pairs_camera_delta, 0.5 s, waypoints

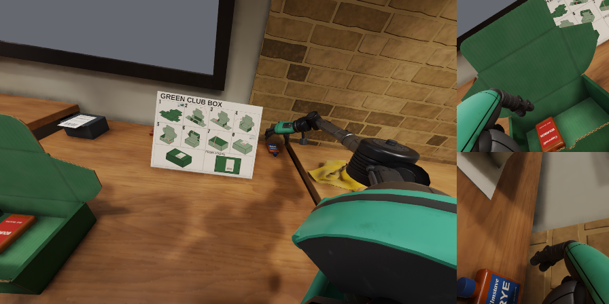R 258 -66 817, 0 45 89, -92 -35 17, 93, tips 15 -7 125, 24 100 126, 6 101 125, -10 41 66, -21 39 59. L -495 146 159, 4 65 76, -6 76 -65, 96, tips 15 12 123, 23 -104 125, 6 -106 125, -10 -40 66, -21 -39 60. Base. Head -41 26. Camera 452, 14 -81 -57

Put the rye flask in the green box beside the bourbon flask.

R: position x=-1 y=-1 z=+7 rotation rx=+0.6 ry=+0.2 rz=+0.0 grip=+1 index index_x=+0 index_y=+0 index_z=+0 middle middle_x=+0 middle_y=+0 middle_z=+0 ring ring_x=+0 ring_y=+0 ring_z=+0 little little_x=+0 little_y=+0 little_z=+0 | L: position x=+0 y=+0 z=+0 thumb thumb_x=+0 thumb_y=-1 thumb_z=+0 index index_x=+0 index_y=-2 index_z=-1 middle middle_x=+0 middle_y=+0 middle_z=+0 ring ring_x=+0 ring_y=+0 ring_z=+1 little little_x=+0 little_y=+0 little_z=+0 | base forward=+0 left=+0 turn_left=+0.0 | head pan=+0.1 tilt=+0.0
